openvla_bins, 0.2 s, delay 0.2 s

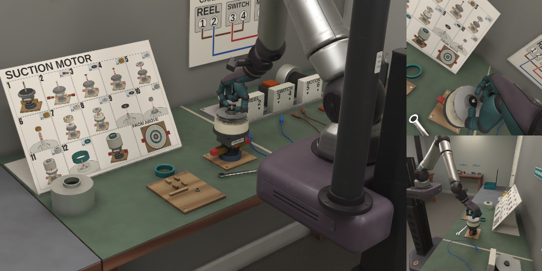R 80 -69 1700, -3 91 41, -62 -33 71, 18, tips 17 24 107, 17 70 108, 6 44 74, -10 40 65, -21 39 59. Base. Camera 808, 2 -90 -43

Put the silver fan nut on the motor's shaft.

128 118 122 128 122 125 44 129 130 127 128 126 128 128 128 128 128 128 128 128 128 128 128 128 128
